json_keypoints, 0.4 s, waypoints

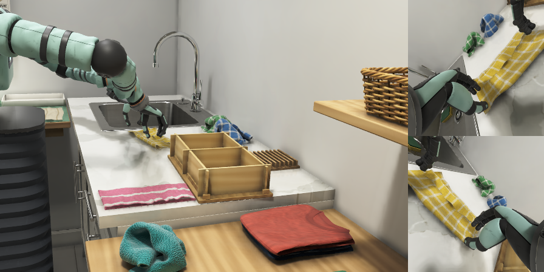R 501 -53 44, 3 0 -100, 97 24 3, 27, tips 13 21 104, 18 60 105, 4 61 105. L 470 122 43, 3 0 -100, -99 -12 -3, 27, tips 13 -20 104, 18 -60 105, 3 -61 105. Base. Camera 167 -1450 443, 33 90 -27, 94 -34 3
{"right": {"points": [497.9, -53.9, 164.1, 478.6, -58.9, 43.4, 524.2, -47.8, 44.8], "thumb": [13.0, 21.0, 104.0], "index": [17.8, 60.0, 105.0], "middle": [3.6, 61.1, 105.0]}, "left": {"points": [465.6, 121.9, 163.0, 446.1, 119.2, 42.3, 493.0, 124.7, 43.8], "thumb": [13.1, -20.5, 104.5], "index": [17.5, -60.1, 105.5], "middle": [3.4, -60.5, 104.9]}, "base": [0.0, 0.0, 0.000]}

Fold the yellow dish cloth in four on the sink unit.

{"right": {"points": [496.2, -54.4, 133.7, 476.7, -59.4, 12.9, 524.0, -46.7, 14.7], "thumb": [13.0, 18.3, 104.9], "index": [17.8, 60.7, 105.2], "middle": [3.5, 60.9, 105.0]}, "left": {"points": [462.5, 123.0, 133.0, 441.9, 120.6, 12.2, 490.6, 127.4, 13.8], "thumb": [13.1, -18.2, 104.8], "index": [17.6, -60.6, 105.8], "middle": [3.4, -60.4, 104.5]}, "base": [0.1, 0.0, 0.000]}
